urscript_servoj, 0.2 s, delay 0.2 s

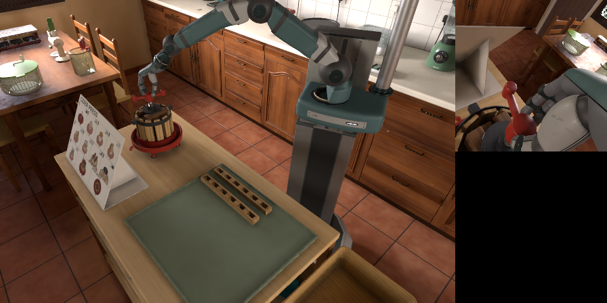R joints 76 47 72 22 19, 265 -697 1091, 21 0 -98, -2 -100 0, 25, tips 15 26 124, 22 67 126, 4 65 125. Torso joints 748. Base. Camera 1173 113 1715, -70 -34 -63, -43 90 -2
servoj([1.3190, 0.8260, 1.2590, 0.3855, 0.3379])
rq_move(188)
set_thumb([0.015, 0.026, 0.124])
set_index([0.022, 0.067, 0.126])
set_middle([0.004, 0.065, 0.125])
set_torso([0.748])
set_base([0.000, 0.000, 0.0000])

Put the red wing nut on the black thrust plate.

servoj([1.3207, 0.8307, 1.2680, 0.3677, 0.3352])
rq_move(228)
set_thumb([0.018, 0.050, 0.116])
set_index([0.021, 0.050, 0.120])
set_middle([0.004, 0.058, 0.122])
set_base([0.000, 0.000, 0.0001])
